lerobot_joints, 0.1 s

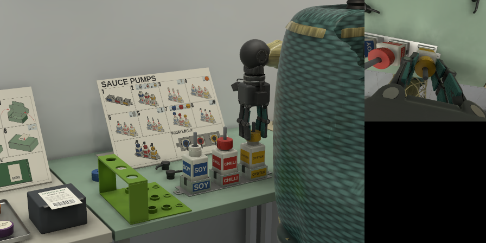R joints 84 47 95 131 88 94 -90, 537 -103 143, 1 0 -100, -10 -99 0, 42. Torso joints 652. Camera -858 918 660, 84 -47 -27, -49 -87 -1
{"j1.pos": 84.4, "j2.pos": 46.6, "j3.pos": 95.5, "j4.pos": 131.4, "j5.pos": 87.6, "j6.pos": 93.9, "j7.pos": -89.5, "grip.pos": 38, "t1.pos": 652.3}

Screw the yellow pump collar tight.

{"j1.pos": 83.5, "j2.pos": 46.7, "j3.pos": 95.9, "j4.pos": 131.4, "j5.pos": 87.0, "j6.pos": 93.7, "j7.pos": -64.2, "grip.pos": 35, "t1.pos": 654.9}
